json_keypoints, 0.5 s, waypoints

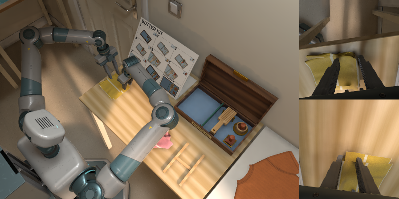R 586 154 30, 0 26 -97, -100 -1 0, 33. L 586 271 30, 0 -26 -96, 100 1 -1, 46. Base. Camera 98 -557 1259, 36 38 -85, 71 -71 -2
{"right": {"points": [586.3, 122.6, 145.9, 612.7, 153.8, 30.1, 560.0, 153.4, 29.9]}, "left": {"points": [586.4, 302.9, 145.5, 619.0, 271.6, 29.5, 552.9, 271.2, 29.9]}, "base": [0.0, 0.0, 0.000]}

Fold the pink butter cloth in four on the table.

{"right": {"points": [567.9, 68.7, 201.5, 587.6, 104.3, 85.6, 538.4, 85.6, 83.5]}, "left": {"points": [561.5, 268.8, 219.1, 601.6, 216.4, 113.5, 535.2, 211.4, 111.8]}, "base": [0.1, -0.1, 0.000]}
